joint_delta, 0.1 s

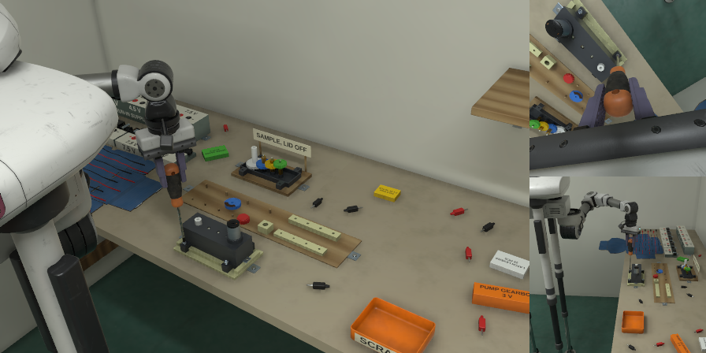R joints -76 105 79 130 71 89 -110, 589 49 203, 0 -1 -100, -82 57 0, 31. Torso joints 643. Camera -229 -677 892, 72 44 -55, 49 -87 -6

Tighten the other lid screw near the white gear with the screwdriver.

R506472496500518516788491
